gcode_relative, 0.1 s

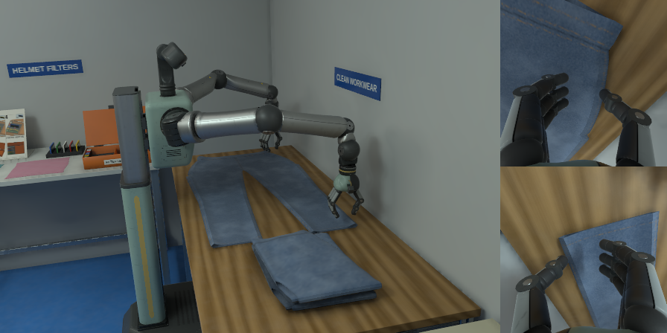R 634 -446 856, -4 0 -100, -98 17 4, 48, tips 0 -34 145, 23 32 147, 0 32 147, -23 32 147. L 594 449 859, -4 0 -100, 94 35 -4, 48, tips 0 34 145, 23 -31 146, 0 -31 146, -23 -31 147. Base. Camera -1 -1876 1558, 19 93 -32, 98 -21 -5

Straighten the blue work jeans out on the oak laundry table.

T1 G91 G1 X-0.1 Y-0.2 Z-5.3
T2 G91 G1 X-0.7 Y-0.2 Z-5.4 A0.0 B0.0 C0.0 S47.2
